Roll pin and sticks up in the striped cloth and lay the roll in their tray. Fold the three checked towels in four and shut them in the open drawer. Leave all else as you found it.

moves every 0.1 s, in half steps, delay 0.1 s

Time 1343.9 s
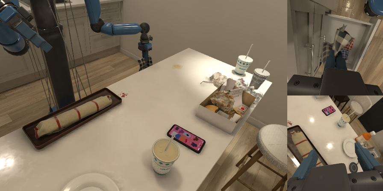C538 R425571393576561477521444420094e364599451 L516668567512599490427516567007e430612574

hold
hold
hold
hold
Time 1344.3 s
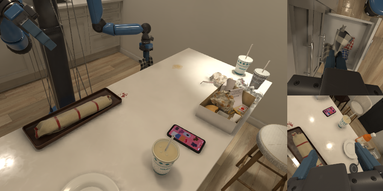C538 R427571395575562477522444420094e364599452 L518669568512599489427516567007e430612574

hold
hold
hold
hold
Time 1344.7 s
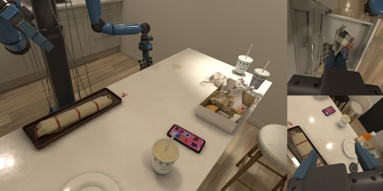C538 R426571395575562477521444420094e364599451 L517669568512599489427516567007e430612574

hold
R496504496 L498500498
R498510498e500510500 L498508498e500510500
R500518500e500520498 L500520500e500522500
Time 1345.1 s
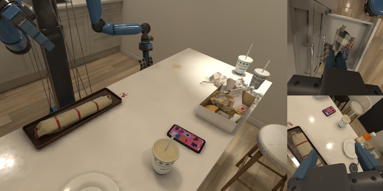C538 R426571394575562477522444420094e364600452 L517669568512599489427516567007e430613574

R502526502e502530498 L500530502e500532500
R502536502e500538500 L502536502e500538500
R500546502e498544504 L500544500e500542500
R498552500e496546508 L500552500e500542500
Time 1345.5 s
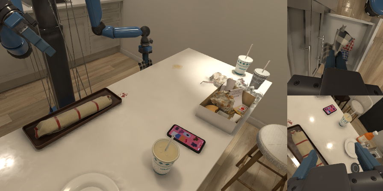C538 R427579395575562477522444420094e364608452 L517677568512599489427516567007e430621574

R498546498e498544504 L498546500e500540500
R500542500e500542502 L500540500e500540500
R500542500e500542502 L500540500e500540500
R500540500e500540500 L500538500e500540500
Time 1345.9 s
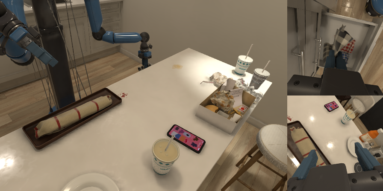C538 R426589395575562477521444420094e364618453 L517687568512599489427516567007e430630574

R500538500e500540500 L500538500e500540500
R500536500e500538498 L500538500e500540500
R498540500e500540500 L500540500e500540500
R498540502e500540500 L500538500e500540500
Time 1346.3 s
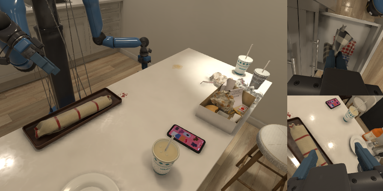C538 R427598395575562477521444420094e364626453 L517696568512599489427516567007e430639574

R500540502e500540500 L500540500e500540500
R500538500e500540498 L500538500e500540500
R500540500e500540500 L500540500e500540500
R500538500e500538498 L500538500e500540500
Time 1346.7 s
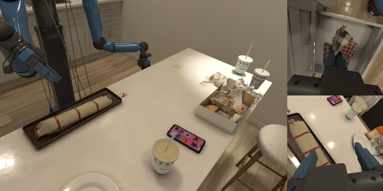C538 R426607395575562477521444420094e364635453 L517705568512599489427516567007e430648574

R500536500e500538498 L500536500e500540500
R500538500e500540498 L500536500e500540500
R500540500e500540500 L500540500e500540500
R500540500e500540500 L500540500e500540500
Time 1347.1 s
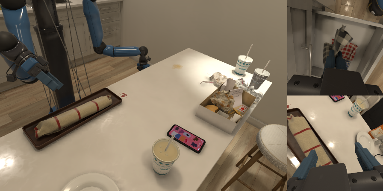C538 R426614395575562477522444420094e364642453 L517712568512599489427516567007e430654574

R500540500e500540500 L500540500e500540500
R498538500e500540500 L500538502e500540500
R498538500e500540500 L500538502e500540500
R500534500e502538496 L500534500e500540500
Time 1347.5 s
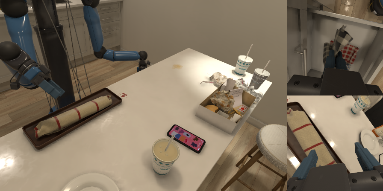C538 R426624395575562477521444420094e364653453 L517722568512599489427516567007e430666574

R500526502e504534492 L498526500e500540500
R500514502e504522494 L500516500e500526500
R500504500
hold
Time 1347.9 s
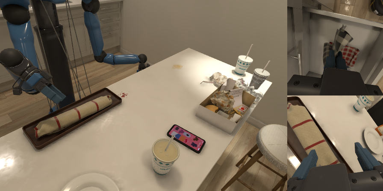C538 R427629395575562477521444420094e364658451 L517727568512599489427516567007e430671574

hold
hold
R500502500
hold
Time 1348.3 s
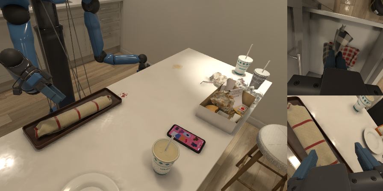C538 R426629395575562477521444420094e364658451 L517727568512599489427516567007e430671574

hold
L504504492498500498500
L509506481496500496500
L515510473494500492500
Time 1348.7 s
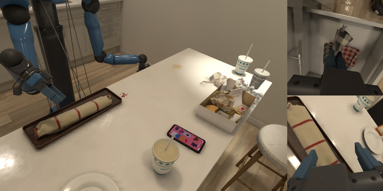C538 R426629395575562477522444420094e364658452 L518728567513598488427517566007e431671574

L518514469491500490500
L518518469489500489500
L519518473489500489500
L515516481491500490500
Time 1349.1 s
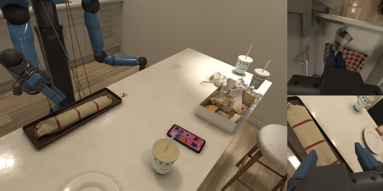C538 R426629395575562477522444420094e364658452 L521731561519597483429525565007e431671574

L511516487494500492500
L509520489494500494500
L509522489496500494500
L508520494496500494500
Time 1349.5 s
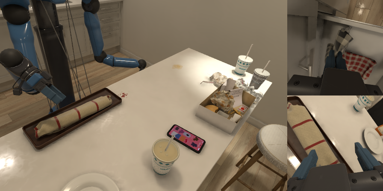C538 R426629395575562477522444420094e364658452 L524735557524594477430533564007e431671574

L506520496496500494500
L500522500
L496522504500500500500
L490524509502500502500
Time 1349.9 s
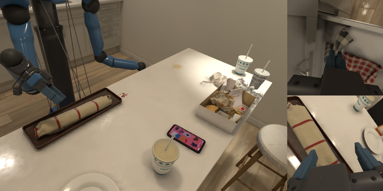C538 R426629395575562477522444420094e364658452 L525740556527593475431537563006e431671574

L485524513502500504500
L481524517502500504500
L481524517504500502500
L479526517504500502500
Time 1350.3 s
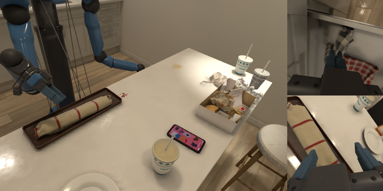C538 R426629395575562477522444420094e364658452 L522746560525594477431534563006e430671574

L479526519502500504500
L481526519502500504500
L481528519
L479528519504500502500
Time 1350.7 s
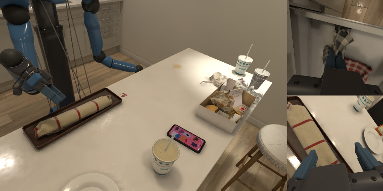C538 R426629395575562477522444420094e364658452 L518752563523595479430531564006e428671575

L477528519
L477528521502500502500
L477528521502500504500
L477526521
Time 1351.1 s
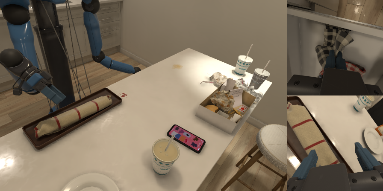C538 R426629395575562477521444420094e364658452 L513758568521596480429529564006e427671575

L477526521502500502500
L475528521502500502500
L477528521504500502500
L477526521
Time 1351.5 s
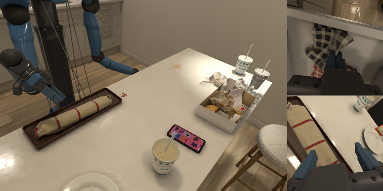C538 R426629395575562477522444420094e364658452 L507765573520596482429527565006e425672575

L477526521502500502500
L479524519
L483520517502500502500
L485516515
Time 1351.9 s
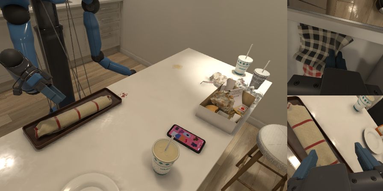C538 R426629395575562477522444420094e364658452 L503770577519597483428525565006e425672575

L485514513
L488510509
L494506506
L496504504
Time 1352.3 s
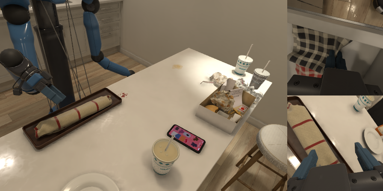C538 R426629395575562477522444420094e364658452 L500773579518597484428525565006e424672575

hold
hold
hold
hold
L500500502500504502514
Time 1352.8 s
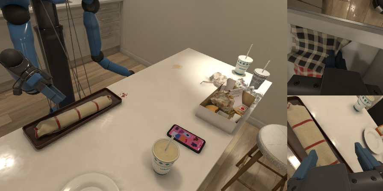C538 R426629395575562477522444420094e364658452 L500773580518597484428524565006e424672575

L498500506502506504520
L496500508508504508500
L493500510513502511528
L489500511513500513500
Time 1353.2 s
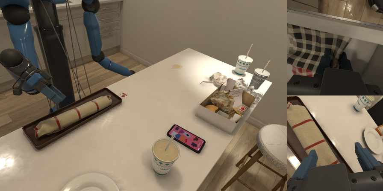C538 R426629395575562477521444420094e364658452 L499773581512599488429517568039e426671576

L489500511513500513509
L488498509513500513500
L490496509513500513500
L491496511513500513500
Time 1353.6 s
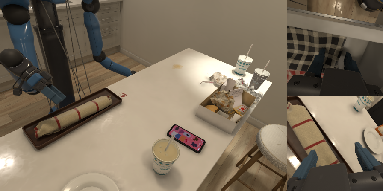C538 R426629395575562477521444420094e364658452 L496773584502600498428503569048e429671575

L491494511513500513500
L488494509511500513500
L489492511511500513500
L489488513513500511500
